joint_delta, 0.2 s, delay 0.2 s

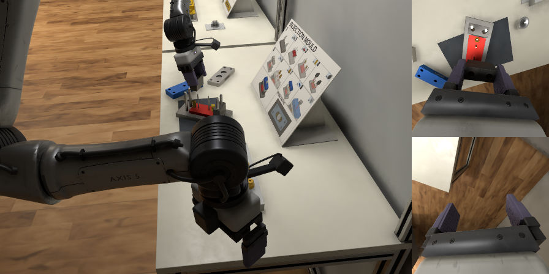R joints -20 35 11 115 38 -92 141, 308 -429 275, 9 4 -100, 71 -70 3, 94. L joints 16 62 -99 119 -10 -53 -97, 155 282 167, 28 -8 -96, -30 -95 -1, 56. Torso joints 753. Base. Camera 327 -777 738, -11 78 -61, 99 11 -4

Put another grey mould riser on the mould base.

R500500500500499500500500 L445517494455411550554490 B500500500
